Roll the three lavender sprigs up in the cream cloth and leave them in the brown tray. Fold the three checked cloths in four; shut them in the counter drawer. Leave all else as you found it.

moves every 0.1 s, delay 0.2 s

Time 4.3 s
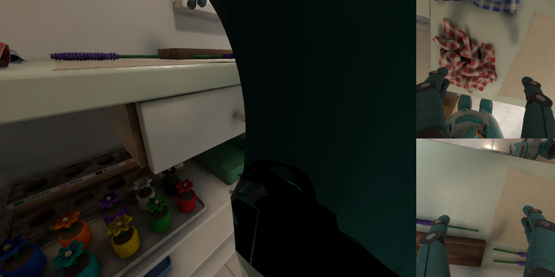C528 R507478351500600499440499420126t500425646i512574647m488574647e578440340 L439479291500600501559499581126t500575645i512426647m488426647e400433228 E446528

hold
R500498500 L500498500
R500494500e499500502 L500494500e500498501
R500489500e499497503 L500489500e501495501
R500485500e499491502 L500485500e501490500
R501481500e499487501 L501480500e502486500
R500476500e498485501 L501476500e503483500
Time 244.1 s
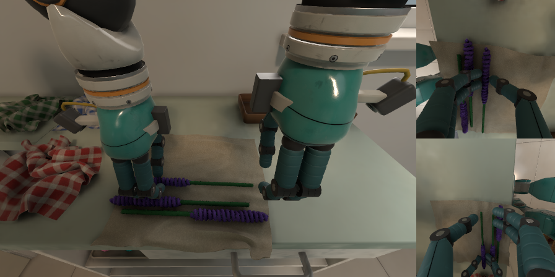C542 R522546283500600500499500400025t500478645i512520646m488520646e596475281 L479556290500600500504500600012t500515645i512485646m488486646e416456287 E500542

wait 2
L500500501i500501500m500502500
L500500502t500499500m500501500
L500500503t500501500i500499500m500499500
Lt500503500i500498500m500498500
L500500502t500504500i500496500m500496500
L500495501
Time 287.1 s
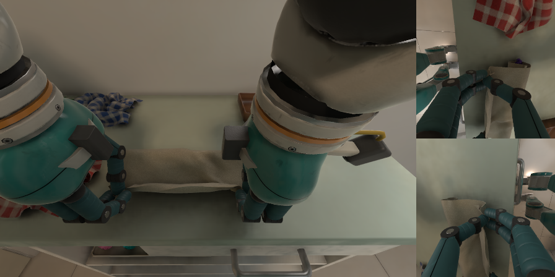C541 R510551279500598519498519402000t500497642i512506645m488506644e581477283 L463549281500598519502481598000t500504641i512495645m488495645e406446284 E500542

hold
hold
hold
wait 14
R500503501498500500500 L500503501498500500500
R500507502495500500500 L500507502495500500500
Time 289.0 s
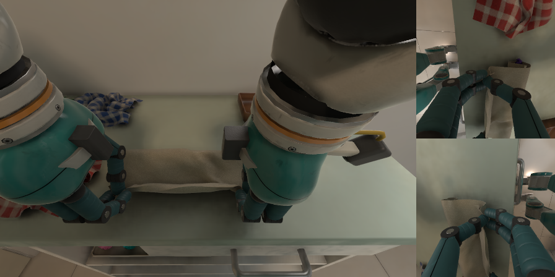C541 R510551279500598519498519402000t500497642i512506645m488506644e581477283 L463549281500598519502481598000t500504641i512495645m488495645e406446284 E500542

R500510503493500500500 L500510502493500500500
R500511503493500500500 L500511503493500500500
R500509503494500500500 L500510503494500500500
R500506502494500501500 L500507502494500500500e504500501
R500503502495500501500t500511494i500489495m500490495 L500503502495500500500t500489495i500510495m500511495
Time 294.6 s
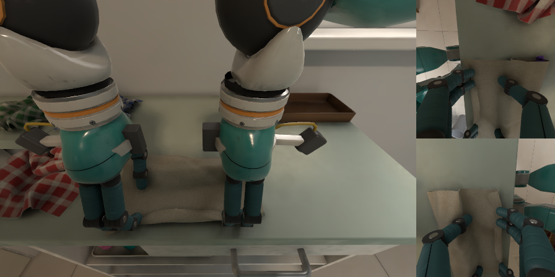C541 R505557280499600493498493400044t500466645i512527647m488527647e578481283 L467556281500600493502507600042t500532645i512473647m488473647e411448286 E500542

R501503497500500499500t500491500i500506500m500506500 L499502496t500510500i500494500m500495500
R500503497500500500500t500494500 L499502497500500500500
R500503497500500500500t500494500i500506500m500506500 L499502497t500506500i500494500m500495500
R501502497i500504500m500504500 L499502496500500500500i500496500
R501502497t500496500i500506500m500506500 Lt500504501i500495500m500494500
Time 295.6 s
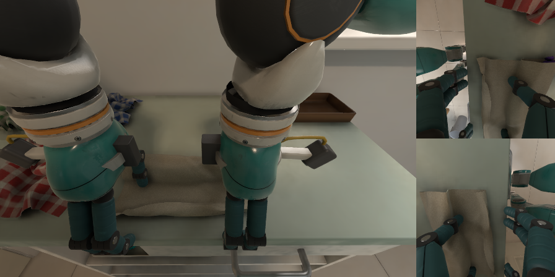C541 R505557277500600497497497400072t500451645i512540647m488540647e578482283 L467556278500600497502503600072t500549646i512460647m488460647e412448286 E500542

Rt500506500 Lt500495500
Rt500506500 Lt500495500
R501502499t500506500 Lt500495500
Rt500505500 Lt500495500
Rt500505500
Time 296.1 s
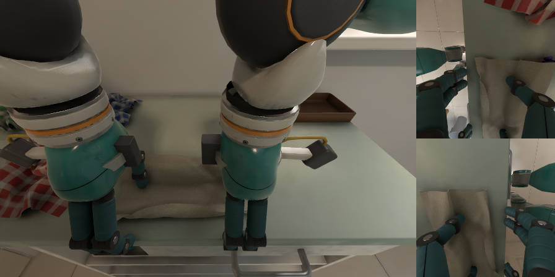C541 R505557276500600497497497400069t500455646i512541647m488541647e578481283 L467556278500600497502503600068t500545646i512460647m488459647e412448286 E500542

Lt500497500
hold
hold
R500496500i500501500m500501500 L500496499t500499500i500499500
R500490500500500500500t500501500 L500490500500500500500t500500501i500498500m500499500e499490498
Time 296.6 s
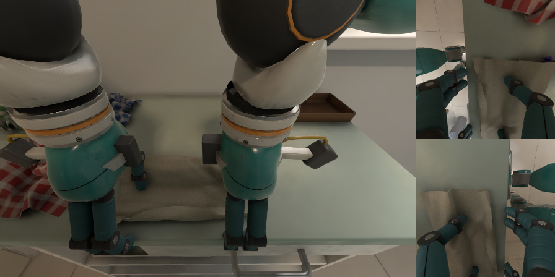C541 R505557277499600497498497400065t500459645i512541647m488541647e578481283 L467556278500600497502503600065t500541645i512460647m488459647e412448286 E500542

R500485502501500500500t500498500 L500485502501500500500t500502500e498486497
R501484504501500500500t500497500m500501500 L500484504501500500500e497486496
R500486508 L500487508501500500500e497489496
R499488512 L501489512t500501500e498491497
R499490518 L501491518e498493498
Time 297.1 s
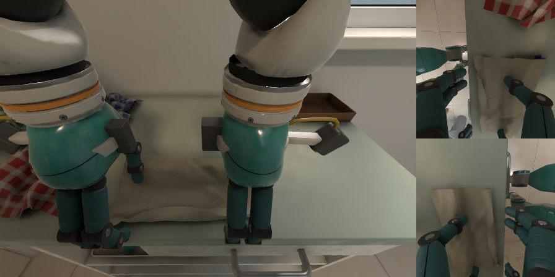C541 R505552277500600498497498400065t500459645i512541647m488541647e579478284 L467551279500600498502502600066t500542646i512458647m488459647e411444285 E500542

R500492523 L502492524e499495499
R500492526 L502492527e500496499
R499493526 L502493526e500499500
R499495522 L502496523e501501501
R500497518 L502498518e502501501
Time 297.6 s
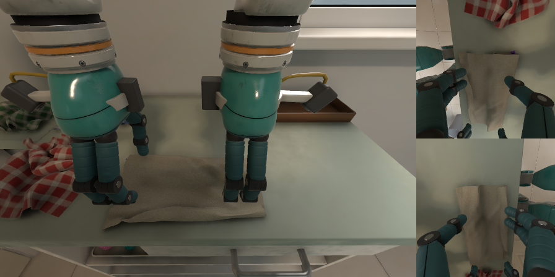C541 R505546288500600498498498400067t500458645i512541647m488542647e579473284 L468545290500600498502502600067t500543646i512458647m488459647e410440284 E500542

R500498510 L501498510
hold
R500501500 L500501500
hold
hold
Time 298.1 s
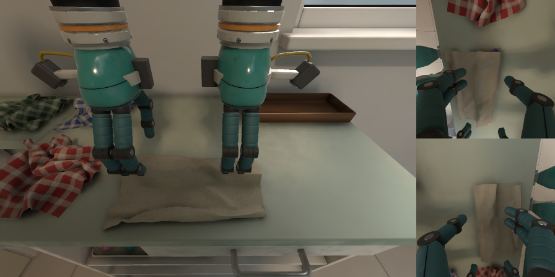C541 R505545295500600498498498400067t500457645i512541647m488542647e578472285 L469544297500600498502502600067t500543646i512458647m488459647e411440284 E500542

hold
R500506499 L500505500
R500511499 L501511501i500501500
R500516499 L501516501
R500518499m500499500 L501518501t500499500m500501500
R500517499 L501517501
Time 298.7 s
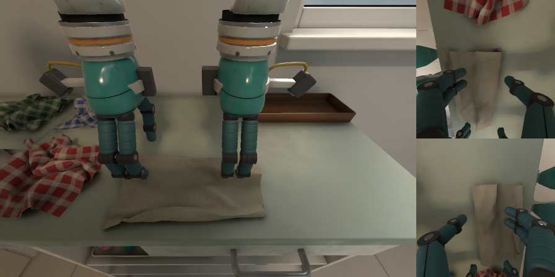C541 R505548296500600498498498400067t500457645i512541647m488542647e578473285 L469547298500600498502502600067t500543646i512458647m488459647e412442285 E500542

R500514500 L500514501
R500512500 L500511500
R500509500 L500509500
R500506500 L500506500
R500504500 L500504500
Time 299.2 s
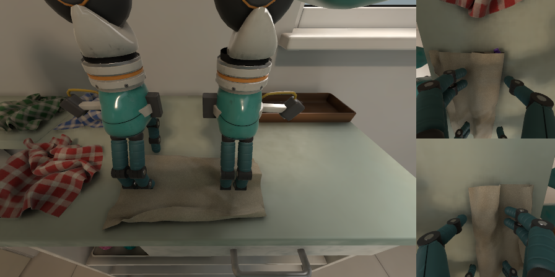C541 R505556295500600498498498400067t500457645i512541647m488541647e577478284 L469554298500600498502502600066t500542646i512459647m488459647e414448286 E500542

R500502500 L500502500
hold
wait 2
Rt500504500i500497500m500497500 L500500501t500496500i500503500m500503500
Rt500502500i500498500m500498500 Lt500498500i500502500m500502500
Rt500504500i500497500m500497500 Lt500497500i500503500m500503500
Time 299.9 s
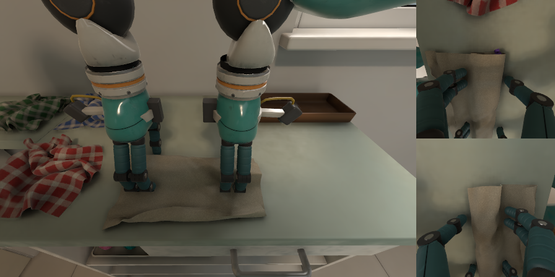C541 R505557295499600498498498400067t500457645i512541647m488541647e577479284 L469556298500600498502502600066t500542646i512459647m488459647e414449287 E500542

Ri500497500m500497500 Lt500498500i500503500m500502500
R500500501t500503500 Lt500497500m500502500
R500500502t500503500i500497500m500497500 L500500501t500497500i500503500m500503500
R499500502t500503500 L500500502t500497500
R499500502t500505499i500496499m500496499 L500500502t500495499i500504499m500504499
R500500502t500501500i500499500m500499500 L500500502t500499500i500501500m500501500
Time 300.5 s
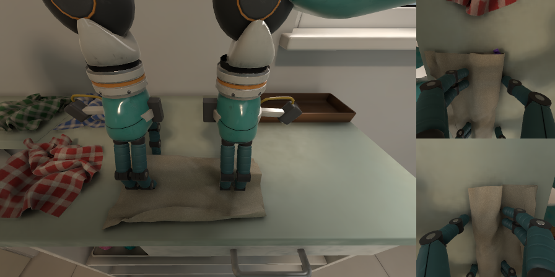C541 R505557296499600498498498400058t500462646i512537647m488537647e577479284 L469556298500600498502502600058t500538646i512463647m488463647e414449287 E500542

R501500502t500504500i500496500m500496500 L500500503t500495499i500504499m500503499
R500500503 Lt500498500i500503500m500503500
Rt500502500i500498500m500498500 L500500502t500497500i500502500m500502500
R500500502t500506499i500496499m500496499 L500500502t500495499i500504500m500504500
Rt500501500i500499500m500499500 L500500502t500495499i500504500m500504500
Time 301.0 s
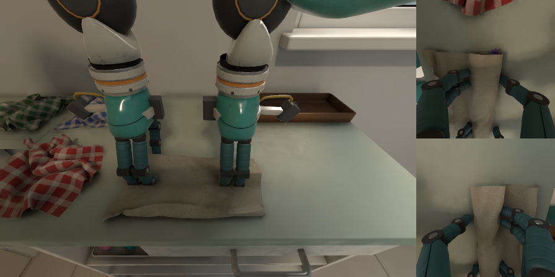C541 R505557297499600498498498400049t500467645i512533647m488533647e576479284 L469556300500600498502502600049t500533645i512467646m488466646e414450287 E500542

Rt500504500i500497500m500497500 Lt500495499i500504500m500504500
Rt500500501 Lt500496500i500504500m500504500
Rt500502500 Lt500496500m500504500
Rt500499500 Lt500496500i500504500m500504500
Ri500499500 Lm500504500
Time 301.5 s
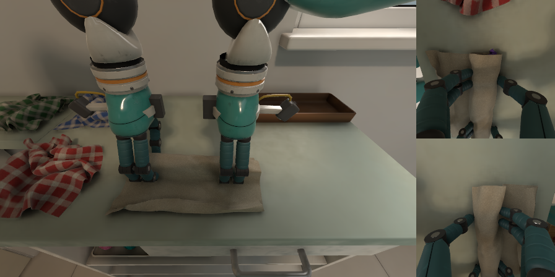C541 R505557297499600498498498400042t500471645i512530646m488530646e576479284 L469556300500600498502502600041t500528645i512470646m488470646e414450287 E500542

hold
hold
hold
hold
Rt500502500i500498500m500498500 Lm500501500
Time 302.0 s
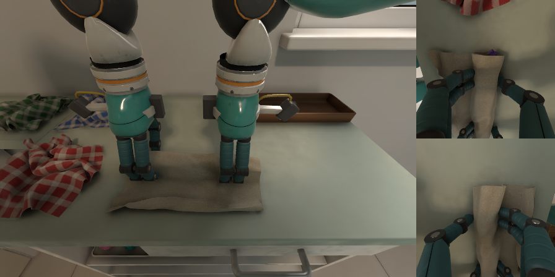C541 R505557297499600498498498400042t500470645i512529646m488529646e576479284 L469556300500600498502502600035t500525645i512473646m488473646e414450287 E500542

Rt500503500 Lt500500501
R500500501t500502500i500498500m500498500 Lt500502501m500501500
Rt500503500i500498500m500498500 Lt500503501i500499500m500500501
Rt500505499i500496500m500496500 Lm500500501
Rt500505499 Lm500499500
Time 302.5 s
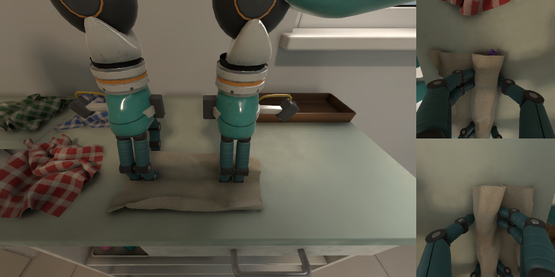C541 R505557297499600498498498400038t500472645i512528646m488528646e576479284 L469556300500600498502502600035t500526645i512474646m488473646e414450287 E500542

Rt500505499i500496499m500496499 Lt500499500m500501499
Rt500504499i500496499m500496499 L500501501t500495499i500503500m500504499
R500500501i500496499 Lt500493498i500505499m500506499
Rt500503500m500497500
R500500501 Lt500495499i500504499m500505499
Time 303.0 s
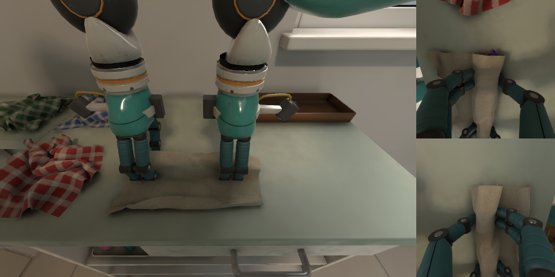C541 R505557298499600498498498400028t500478644i512523646m488523646e576479284 L469556301500600498502502600036t500527646i512473646m488474646e414450287 E500542

Ri500498500m500498500 Lm500504499
Rt500503500i500497500m500498500 L500500501t500497500i500502500
Rt500503499m500497500 Li500502500m500503500
Ri500497500 L500500500t500497500i500502500m500504500
Rt500504499i500497500m500497500 Li500502500
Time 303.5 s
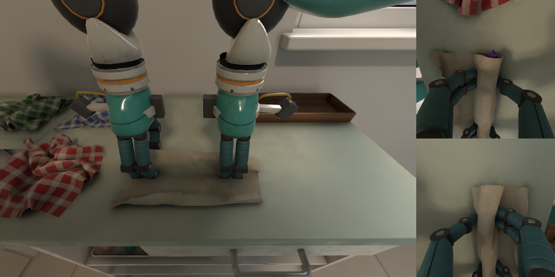C541 R505557298499600498498498400025t500479645i512521646m488521646e576479284 L469556301500600498502502600026t500521644i512478646m488478646e414450287 E500542

Li500502500m500504499
Ri500497499 Lt500497499i500503500m500504499
Ri500496499m500497499 Lt500496499
Rt500504499 Lm500504499
hold
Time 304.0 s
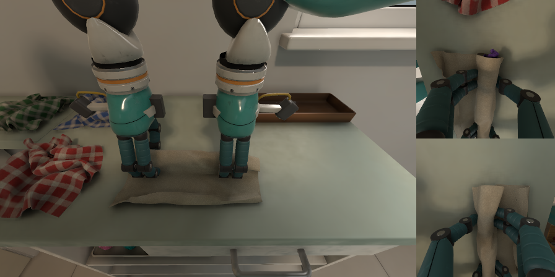C541 R505557298499600498498498400023t500480645i512521646m488520646e576479284 L469556301500600498502502600023t500520645i512480646m488479646e414450287 E500542

hold
Lm500505499
hold
hold
hold
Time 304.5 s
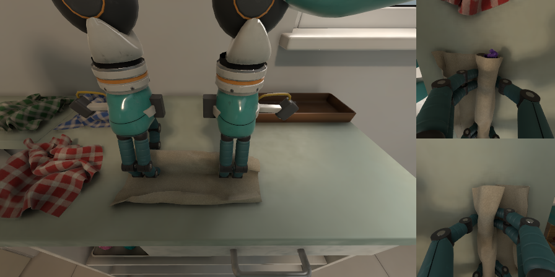C541 R505557298499600498498498400022t500480645i512520646m488519646e576479284 L469556301500600498502502600022t500520645i512480646m488480646e414450287 E500542

Lt500496499
hold
hold
Li500502500
hold
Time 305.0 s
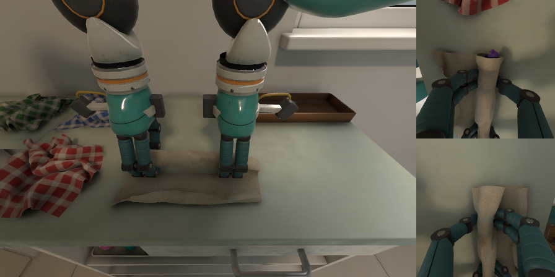C541 R505557298499600498498498400022t500480645i512520646m488519646e576479284 L469556301500600498502502600022t500520645i512481646m488480646e414450287 E500542

hold
hold
R500500501 L500500500
R500498501 L500498501i500502499
R500495501 L500495501499500500500
R500491501499500500500 L500492501498500500500t500496499
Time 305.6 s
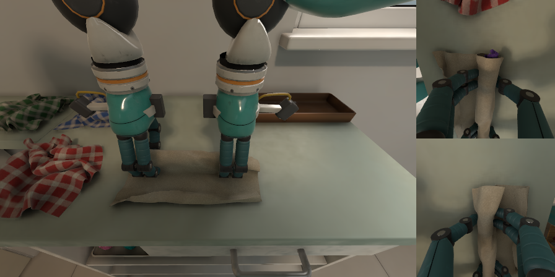C541 R505557298499600498498498400022t500480645i512520646m488519646e576479284 L469556301500600498502502600022t500520645i512481646m488480646e414450287 E500542

R500490502498500500500m500497499 L500490501498500499500t500496499i500502500
R499490502498500500500i500497500 L500490502m500503500
R499492501498500500500 L500492501499500500500i500502500
R500495500t500503499m500498500 L500496500t500498500m500502500
Ri500497499 L501499500499500500500i500502500m500502500
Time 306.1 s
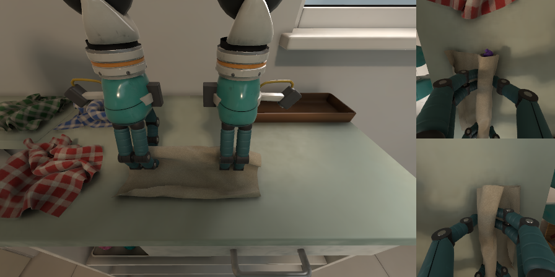C541 R505553299499600496497496400020t500481644i512519646m488518645e576477285 L469552301500600496502504600015t500515644i512483646m488484646e412448286 E500542

R500500500t500504499m500498500 Lt500498500m500502500
L500500500t500498500i500502500m500503500
Lt500497499m500503499
R500499500e498496502 L500499501i500503499m500503499
R500494502i500496499 L500494503m500503499e502494500
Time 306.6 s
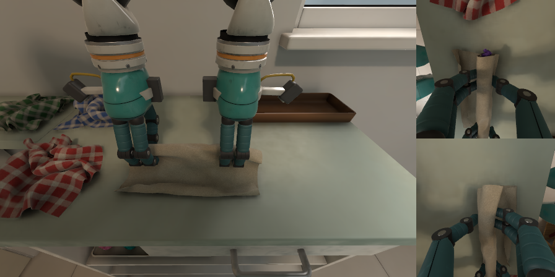C541 R505552299499600495497495400019t500482645i512519646m488518646e576476285 L469551301500600495502505600012t500514644i512485646m488485646e412447286 E500542

R500488506 L500488506
R500483509 L500483509
R500482511 L500482511
R500484513 L500484513
R501487514 L501488515
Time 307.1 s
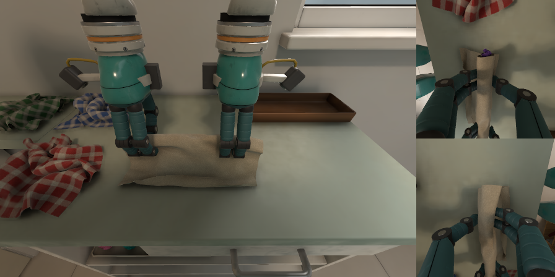C541 R505547301499600495498495400019t500482645i512519647m488518646e576473285 L469546304500600495502505600011t500514644i512485646m488486646e412444285 E500542

R501492517 L500492517
R500495520 L501495519
R500497522 L500497522
R500497525 L500497525
R500498525 L500498526
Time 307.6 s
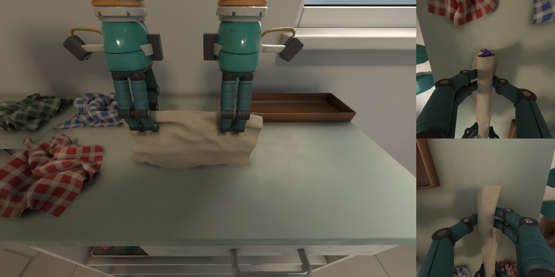C541 R505541310499600495497495400019t500482645i512519647m488518646e575470286 L470540312500600495502505600011t500514644i512485646m488486646e413443285 E500542

R501498523 L501499524
R500498520 L500499520
R500499516 L500499515
R500500508 L500499508501500500500
R500500502 L501500503
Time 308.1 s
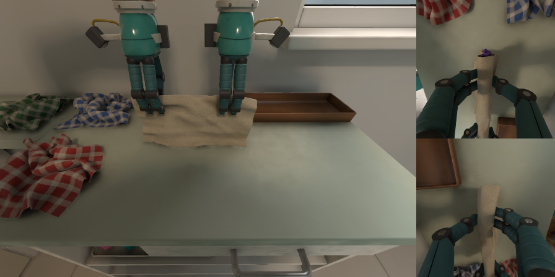C541 R505539322499600494498494400019t500482645i512519647m488518646e569470287 L470539325500600494502506600011t500514644i512485646m488486646e417447287 E500542

hold
L500500500
hold
hold
R500498502 L500498502499500500500
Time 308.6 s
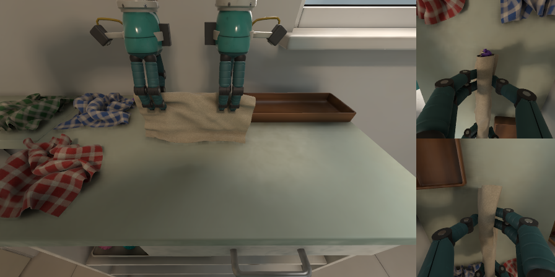C541 R505539325499600495497495400019t500482645i512519647m488518646e568470288 L470538327500600495502505600011t500514644i512485646m488486646e418448288 E500542

R500495504499500500500 L500495504
R500492505498499500500 L500493505498500500500
R500491505498499500500 L500492505
R500492505498500500500 L500493506498500500500
R500494505m500497500 L501494505
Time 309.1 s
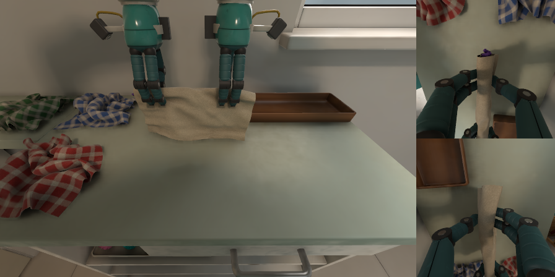C541 R505537326499600493498493400019t500482645i512519647m488518646e567469288 L470536329500600493502507600011t500514644i512485646m488486646e418448288 E500542

R500496503499500499500 L501496503
L500498501
R500500500500500500500t500504499m500497499
hold
R500500500
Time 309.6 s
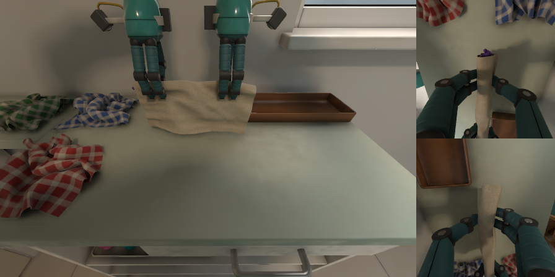C541 R505535328500600491498491400019t500482645i512519647m488517646e565468288 L470534330500600491502509600011t500514644i512485646m488486646e419448288 E500542

hold
hold
hold
hold
hold
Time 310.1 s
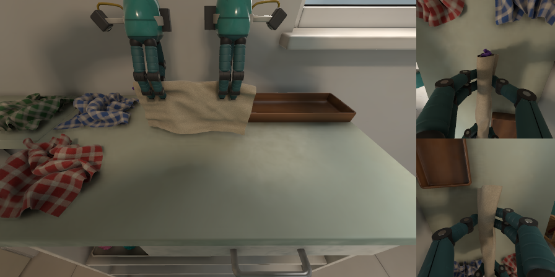C541 R505535328500600491498491400019t500481645i512519647m488517646e565468288 L470534330500600491502509600011t500514644i512485646m488486646e419448288 E500542

hold
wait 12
Li500502500
hold
R500500499 L500500499
R500501497499500500500 L500501497499500500500
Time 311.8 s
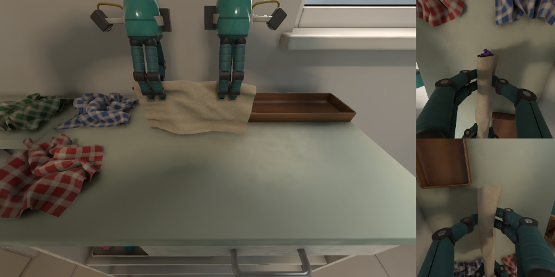C541 R505535328500600491498491400019t500481645i512519647m488517646e565468288 L470534330500600491502509600011t500514644i512485646m488486646e419448288 E500542

R500503495 L500502495
R500504492498500500500 L500503492498500500500
R500504490498500500500e503499499 L499504489498500500500
R500504489497500500500 L500505488497500500500
R500504489496500500500 L500505489496500501500
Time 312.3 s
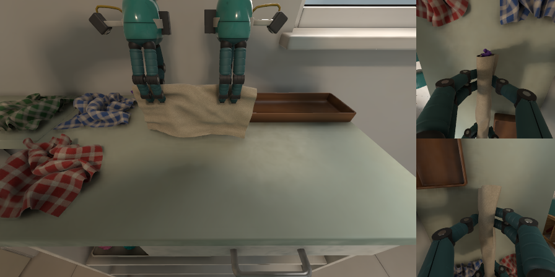C541 R505536325500599489498489401019t500481645i512519647m488517646e566468288 L470535328500599489502511599011t500514644i512485646m488486646e419448288 E500542

R500507488495500500500i500496499 L500506488496500501500
R500506489496500500500 L500505489496500500500
R500506489495500500500 L500506489494500500500
R500507488493500500500 L500507488493500500500
R500508488493500500500 L500507488493500500500
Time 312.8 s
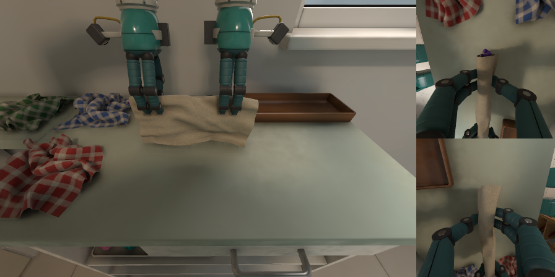C541 R505539319500598482498482402019t500481645i512518647m488517646e567470288 L470538321499598482502518598011t500514644i512485646m488486646e418449288 E500542

R500508489493500500500 L500507489493500500500
R499509489493500500500 L500508489493500500500
R499509489493500500500 L500509488493500500500
R500509488492500500500 L500510488492500500500
R500510488492499500500 L500510489492500500500
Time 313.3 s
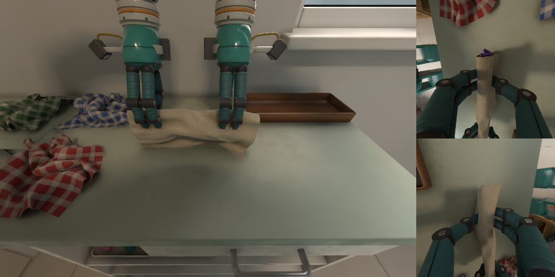C541 R505543312499595469498469405019t500481645i512518647m488517646e566474287 L470542314499595469502531595011t500514644i512485646m488486646e419454289 E500542

R500510489492500500500t500505499 L500509489492500500500
R500509489492500500500 L500509489492500500500
R500509489492500500500 L500509489492500500500
R500509488492500500500 L500509489492500500500
R500509489492500500500i500495498m500497499 L500509489492500500500
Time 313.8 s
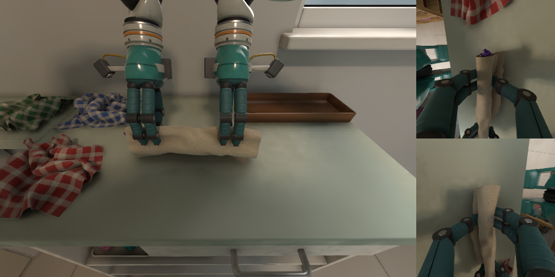C541 R505548306499589455498455411019t500482645i512519647m488517646e564480287 L470547308499589455502545589011t500514644i512485646m488486646e421461289 E500542

R500509489492500500500 L500509488493500500500
R499508490493500500500 L500507489493500500500
R500506490493500500500i500495499 L499506491493500500500
R500505491494500500500 L500505492494500500500
R500505492495500500500 L500504492494500501500
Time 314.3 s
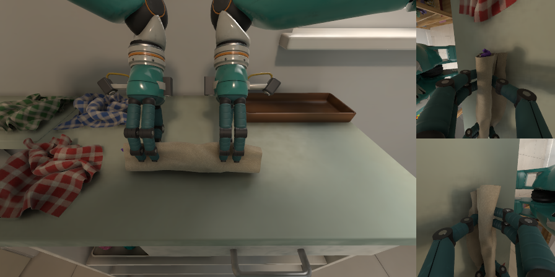C541 R505553299499582443498443418018t500482645i512518646m488516646e561485285 L469552301499582443502557582011t500514644i512485646m488487646e423467289 E500542

R500503493495500500500 L500503493495500501500
R500502495496500500500e498501500 L500502495497500500500
Re499498501 L500501498
L500501499499500500500
R500500500
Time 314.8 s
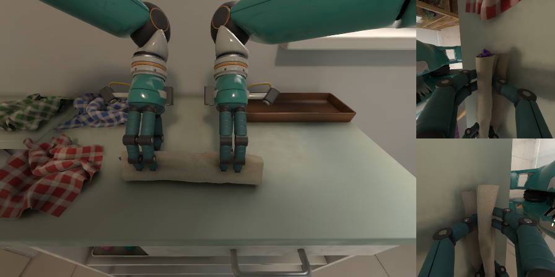C541 R505554295499577436498436423017t500482645i512518647m488516646e559488285 L469553298498577436502564577011t500514644i512486646m488487646e424471289 E500542

hold
hold
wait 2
R500500499501500501500i500496499m500498500 L500500499501500500500t500498500
R500500499502500501500t500502499i500498499m500500501 L500500499503500500500t500501501i500499500m500499500
R500500499503500500500t500499500i500501500m500502501 L500500499504500500500t500504501i500498500m500497500
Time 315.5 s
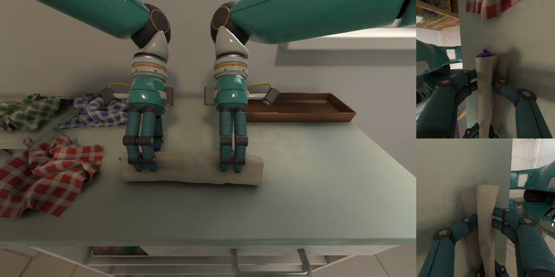C541 R505554295499577436498436423017t500482645i512518647m488516646e559488285 L469553298498576436502564576011t500514644i512486646m488487646e425472289 E500542

R500500499504500500500t500497501i500502500m500504501 L500500498504500500500t500506501i500496501m500495501e495490500
R500500500505500500500t500496500i500503500m500504500 L500499500505500500500
R500499501505500500500t500496500i500503500m500504500 L500499501505500500500t500504500i500496500m500496500
R500499502506500500500 L500499502506500500500m500497500
R500499503506500500500t500497500i500503500m500503500 L500498503506500499500t500503500i500497500m500497500
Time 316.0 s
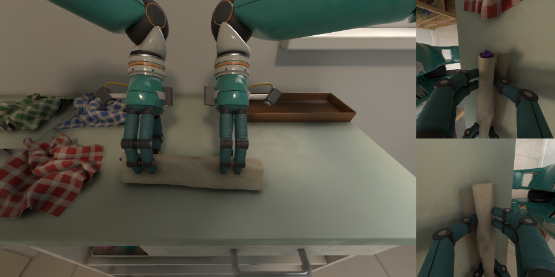C541 R505554295498581441498441419021t500480646i512519647m488518647e562487285 L469553297498581441502559581019t500519645i512483647m488483647e422468289 E500542

R500499504507500500500i500502500 L500498504506500499500
R500499505507500500500t500498500i500503500m500503500 L500499504506500500500t500503500i500497500m500497500
R500499505506500500500 L499499505506500500500
R500499505504500499500t500498500i500502500m500502500 L499499505505500500500t500503500i500497500m500497500
R501499505503500499500 L500500505503499500500t500502500
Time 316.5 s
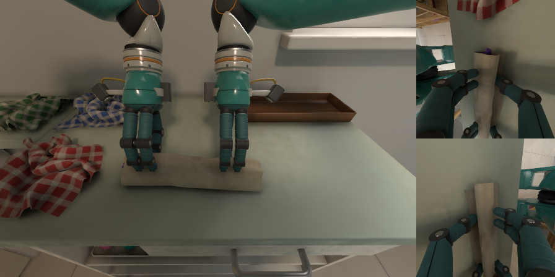C541 R505554297498587451498451413029t500476645i512522647m488522647e566484285 L469553299499587451502549587026t500522645i512479647m488479647e419463289 E500542

R500499505503500500500t500498500i500501500m500502500 L500500505503500500500t500502500i500498500m500498500
R500500506503500500500i500501500m500501500 L500500506503500500500
R500500506502500500500i500502500m500502500 L500500506503500500500t500501500i500498500m500498500
R500500505502500500500t500499500m500501500 L500500506t500501500
R500500505t500499500m500501500 L500500505502500500500t500502500i500498500m500498500
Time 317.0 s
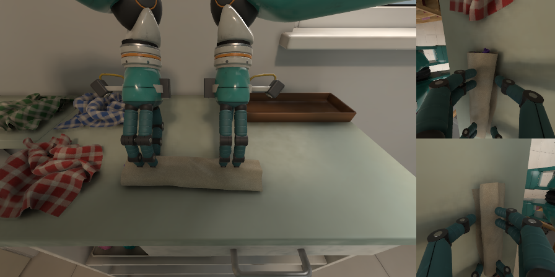C541 R505554300499590457498457410033t500474645i512524647m488525647e566483286 L469553302499590457502543590032t500525645i512476647m488476647e418461289 E500542

R500500504501500500500m500501500 L501500504
R500500503 L500500503t500501500
L500500502
R500500501
hold
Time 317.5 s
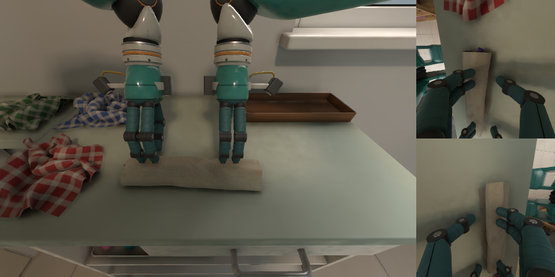C541 R505554303499591459498459409036t500473645i512526647m488526647e566483286 L469553305499591460502540591036t500527645i512474647m488474647e419461289 E500542

hold
R500500498498500500500i500499500m500499500 L505500498498500500500
R500500495495500500500t500504499i500496499m500496499 L510500497496500500500t500496499i500503499m500504499
R499500493492500501500t500503500i500497500m500496500 L512500495494500500500t500497500i500503500m500504500
R499501493492500501500t500506499i500496499m500495499 L513500495492500500500t500496499i500504499m500504499
